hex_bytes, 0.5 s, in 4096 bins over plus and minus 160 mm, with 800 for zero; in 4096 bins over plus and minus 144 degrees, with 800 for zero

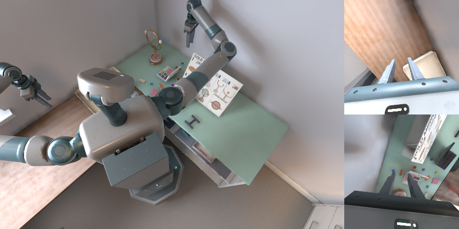R 127 811 986, 0 100 0, -52 0 -86, 44. L -731 817 493, 1 100 -1, -37 1 93, 44. Base. Camera 1110, 0 89 45, 100 0 0

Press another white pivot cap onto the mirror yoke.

8057FE800800800800A7F802805803800800800A82800800800
